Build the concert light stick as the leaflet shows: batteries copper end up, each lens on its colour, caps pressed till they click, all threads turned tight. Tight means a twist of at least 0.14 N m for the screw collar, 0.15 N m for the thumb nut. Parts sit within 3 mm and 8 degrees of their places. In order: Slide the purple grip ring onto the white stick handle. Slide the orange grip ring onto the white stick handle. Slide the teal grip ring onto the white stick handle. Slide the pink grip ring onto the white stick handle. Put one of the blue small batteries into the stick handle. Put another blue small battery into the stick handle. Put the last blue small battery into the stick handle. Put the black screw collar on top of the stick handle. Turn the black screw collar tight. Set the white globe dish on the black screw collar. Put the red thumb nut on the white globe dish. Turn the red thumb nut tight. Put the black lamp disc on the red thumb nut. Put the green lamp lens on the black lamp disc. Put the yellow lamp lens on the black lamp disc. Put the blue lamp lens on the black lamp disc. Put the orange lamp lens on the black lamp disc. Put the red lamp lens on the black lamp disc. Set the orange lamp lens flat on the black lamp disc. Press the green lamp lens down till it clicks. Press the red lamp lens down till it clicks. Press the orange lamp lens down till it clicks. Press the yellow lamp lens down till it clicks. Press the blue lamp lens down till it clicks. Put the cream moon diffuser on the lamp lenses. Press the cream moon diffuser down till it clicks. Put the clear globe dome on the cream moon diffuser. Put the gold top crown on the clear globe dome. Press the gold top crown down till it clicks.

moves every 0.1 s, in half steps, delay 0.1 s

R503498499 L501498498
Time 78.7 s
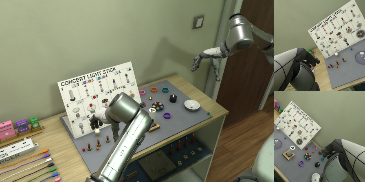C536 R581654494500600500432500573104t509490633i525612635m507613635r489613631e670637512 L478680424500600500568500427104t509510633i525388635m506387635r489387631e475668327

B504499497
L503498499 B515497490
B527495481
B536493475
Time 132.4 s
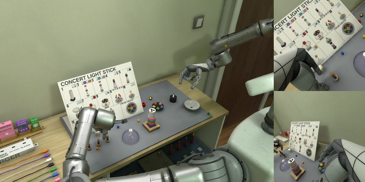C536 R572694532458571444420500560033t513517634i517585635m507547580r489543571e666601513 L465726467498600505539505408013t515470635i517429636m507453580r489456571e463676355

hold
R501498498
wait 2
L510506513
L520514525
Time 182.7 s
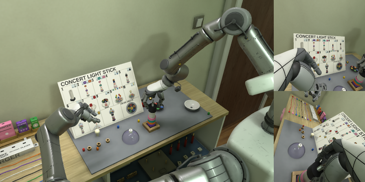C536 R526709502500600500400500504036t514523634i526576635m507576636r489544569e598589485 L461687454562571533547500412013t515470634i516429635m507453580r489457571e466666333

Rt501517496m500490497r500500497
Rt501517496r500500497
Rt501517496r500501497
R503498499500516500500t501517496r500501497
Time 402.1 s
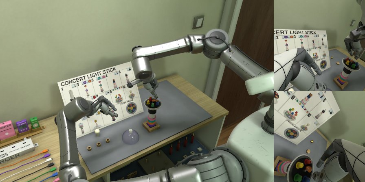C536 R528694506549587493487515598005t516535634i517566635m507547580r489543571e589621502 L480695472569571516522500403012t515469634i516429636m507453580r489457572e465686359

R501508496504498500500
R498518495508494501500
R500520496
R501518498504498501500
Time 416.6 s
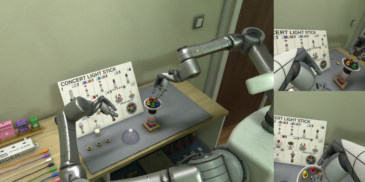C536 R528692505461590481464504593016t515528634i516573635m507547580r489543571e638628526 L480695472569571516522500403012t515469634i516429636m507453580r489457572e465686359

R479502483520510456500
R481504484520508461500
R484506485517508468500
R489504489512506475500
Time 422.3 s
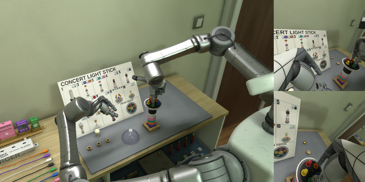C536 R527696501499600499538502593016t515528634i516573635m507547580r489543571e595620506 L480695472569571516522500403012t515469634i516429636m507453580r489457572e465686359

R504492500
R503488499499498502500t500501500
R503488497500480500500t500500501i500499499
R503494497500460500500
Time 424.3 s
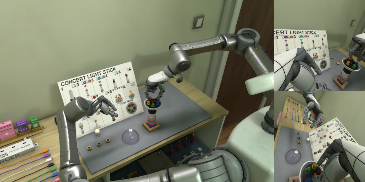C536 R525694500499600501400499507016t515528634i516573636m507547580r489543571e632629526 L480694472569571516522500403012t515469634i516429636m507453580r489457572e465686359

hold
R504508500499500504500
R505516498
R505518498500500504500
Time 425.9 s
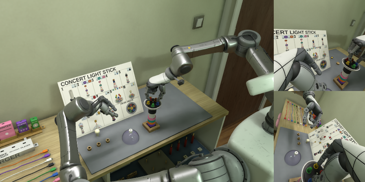C536 R526696500495600500400495508016t515528634i516573635m507547580r489543571e634631526 L480695472569571516522500403012t515469634i516429636m507453580r489457572e465687359

R504494500
R505486498
R503474497e497488497
R503470499t500499500e501482496
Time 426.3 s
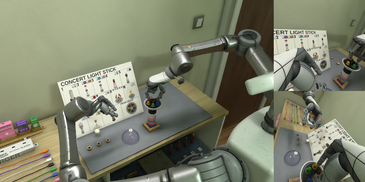C536 R526694500494600500400494508015t515529634i516573636m507547580r489543571e634630526 L480694472569571516522500403012t515469634i516429636m507453580r489457572e465686359

R503480499e499490497
Re497504501
hold
hold
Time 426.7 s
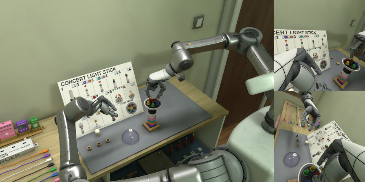C536 R526691500494600500400494508016t515528634i516573636m507547580r489543571e635628526 L480694472569571516522500403012t515469634i516429636m507453580r489457572e465686359

hold
hold
R504498500
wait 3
Lt500501500i500499500m500500501
Lt498509502i500488502m499499512
Lt496524502i501474502m498485537
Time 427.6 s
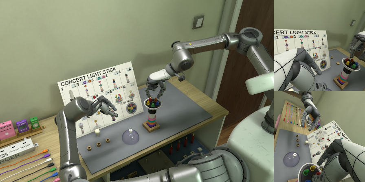C536 R526691500494600500400494508016t515528634i516573636m507547580r489543571e635628526 L480694472569571516522500403012t515469634i516429636m507453580r489457572e465686359

Lt494534500i504468500m498462549
Lt495530497i508474497m499441538
Li507485497m502450516
Lt499507498i505493498m502472502
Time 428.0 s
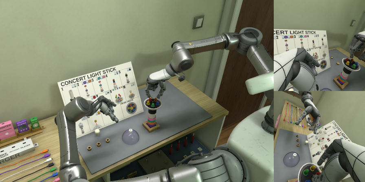C536 R526691500494600500400494508016t515528634i516573636m507547580r489543571e635628526 L480694472569571516522500403081t510503635i521395637m505416633r489457572e465686359

hold
hold
R518500509494504500500 L498510499497486507500t501495501i500501500m500505501
R534502522485510500500 L491522501495470517500t501492501i500504500m500509501
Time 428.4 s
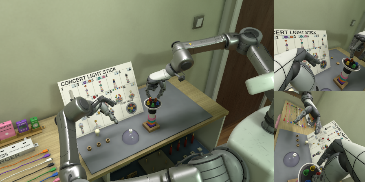C536 R526691500494600500400494508016t515528634i516573636m507547580r489543571e635628526 L480694472569571516522500403104t509510633i525391636m506388635r489457572e465686359

R549502533478516502500 L486532503490456524500t502490500i500506499m500511500
R559502541473518504500 L483540504486446529500t502490500i501504499m500511500
R564504545470520505500 L481546505482440529500t502491500i501503498m500510500
R563506547470522505500 L477550508478436528500t502491500i500504499m500510500e490462526
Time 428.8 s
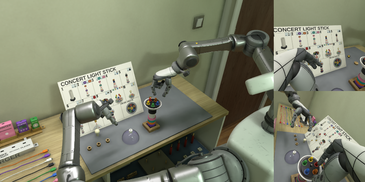C536 R535691506492599486402495519016t515528634i516573636m507547580r489543571e648633528 L475702473549582528551499414082t511498634i525399637m506400635r489457572e463678352

R564506545472520506500 L474550511474436526500t502490500i500507500m500511500e494486564
R564508545471520508500 L471548512471436525500t502490500i500509500m500511500
R564506545470520510500e579534491 L473548513468436522500t502490500i500510500m500511500
R565506543470520510500 L475548514467436519500t502491500i500510499m500505499
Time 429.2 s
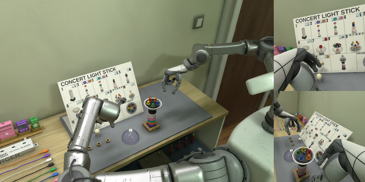C536 R548693515484593467406497535016t515528634i516573636m507547580r489543571e666640528 L468714475519594529585499447059t513486634i526407636m506414636r489457572e462673361

R565506543472520510500 L475548514464438514500t501493500i500510500m500505500
R565508543473520513500 L476546512465442507500t500498500i500505500
R561508542473520513500e569556478 L484536509473454504500t500498500i500505500e522490597
R559508536476520512500e563562476 L490524504480468503500t500499500i500501500e517480571
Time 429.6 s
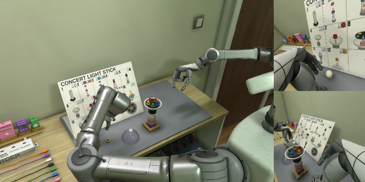C536 R561694525471582451413498549016t515528634i516573636m507547580r489543571e684647524 L461725478502600510600499490041t514477634i526419636m506422636r489457572e465675385

R547504527480516512500e548556478 L494510500488484502500t500494499i500504499m500503499r500500498e511486543
R534502518486510509500e530546484 L499502497t500499500i500502500m501500500r501500500
R515500506e511528494 Lt500497500i500502500m500502500r501500500
R503500499e500514500 Lt500502500m500499500r500500501e503506503
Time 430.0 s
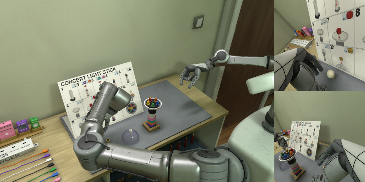C536 R571695532458571444420500559016t515528634i516573636m507547580r489543571e695658519 L460729478500600501600500505034t515474634i526422635m507424635r489457571e467672393

R499498497500500500500e495508502
Lt500502500
hold
hold
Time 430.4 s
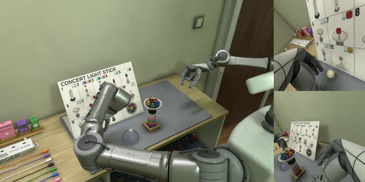C536 R572695532458571443420500560016t515528634i516573636m507547580r489543571e696659519 L460729478500600500600500505036t514475634i526423635m507423635r489457571e467672394

hold
R497498497
R495498496
R495498496
hold
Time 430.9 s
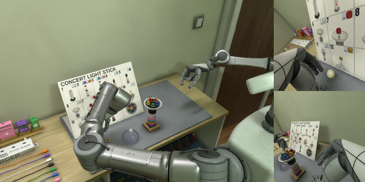C536 R571695532458571443420500560016t515528634i516573636m507547580r489543571e696659519 L460729478500600500600500505036t514476634i526423635m507423635r489457571e467672394

hold
L489506511
L480514522
R501498498 L481524525
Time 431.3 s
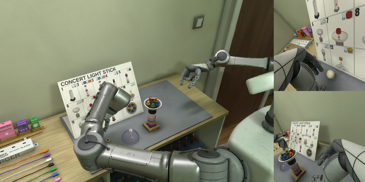C536 R571695531458571443420500560016t515528634i516573636m507547580r489543571e695660519 L459729479500600500600500505036t514476634i526423635m507423635r489457571e467672394

L485530522
L489528511
L497522501
L501514496
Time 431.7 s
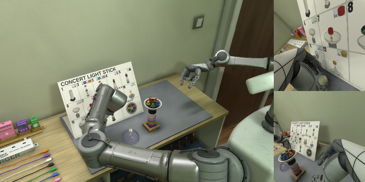C536 R571695532458571443420500560016t515528634i516573636m507547580r489543571e696659519 L455735484500600500600500505036t514476634i526423635m507423635r489457571e469675398

hold
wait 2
Lt500497500i500503500m500503500
Lt501496500i500504500m500505500
Li500505500
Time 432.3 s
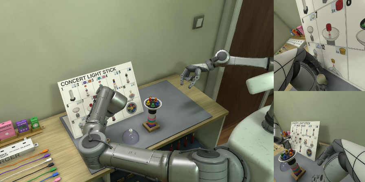C536 R571695532458571443420500560016t515528634i516573636m507547580r489543571e696659519 L455737484500600500600500505035t514475634i526424635m507424635r489457571e469676398

Lt500497500i500505500m500505500
Lt500497500i500505500m500505500
Li500505500m500505500
Lt500497500i500505500m500505500
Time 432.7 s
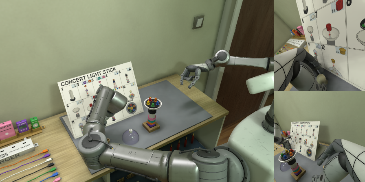C536 R571695532458571443420500560016t515528634i516573636m507547580r489543571e696659519 L455737484500600500600500505024t515471634i526430635m507430635r489457571e469676398

Lt501497500i500505500m500505500
Lt500501500i500505500m501500500
Lt500495499i499502499m500502499r500500499
Lt501489497i499503498m500504497r500500497
